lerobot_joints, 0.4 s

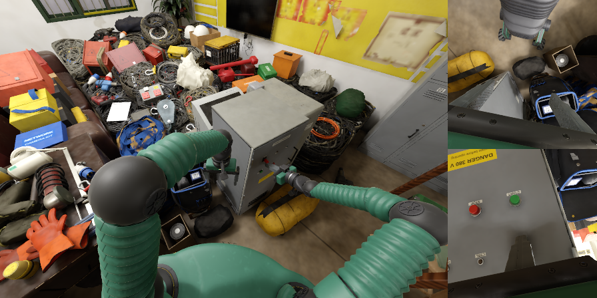R joints 53 65 41 109 -79 -26 4, 625 -183 833, 71 56 -43, -62 78 0, 0. L joints -21 20 0 106 0 53 20, 447 53 933, 0 0 -100, 0 100 0, 110. Torso joints 572. Camera 110 5 1555, 64 7 -77, 11 -99 0
{"right_j1.pos": 53.3, "right_j2.pos": 64.6, "right_j3.pos": 41.4, "right_j4.pos": 108.7, "right_j5.pos": -78.8, "right_j6.pos": -26.0, "right_j7.pos": 4.2, "right_grip.pos": 0, "left_j1.pos": -20.5, "left_j2.pos": 20.3, "left_j3.pos": -0.2, "left_j4.pos": 106.3, "left_j5.pos": 0.0, "left_j6.pos": 53.4, "left_j7.pos": 20.3, "left_grip.pos": 100, "t1.pos": 572.3}

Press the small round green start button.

{"right_j1.pos": 56.8, "right_j2.pos": 63.1, "right_j3.pos": 42.2, "right_j4.pos": 111.4, "right_j5.pos": -81.5, "right_j6.pos": -26.3, "right_j7.pos": 5.5, "right_grip.pos": 0, "left_j1.pos": -20.6, "left_j2.pos": 20.3, "left_j3.pos": -0.2, "left_j4.pos": 106.3, "left_j5.pos": 0.0, "left_j6.pos": 53.4, "left_j7.pos": 20.4, "left_grip.pos": 100, "t1.pos": 572.3}
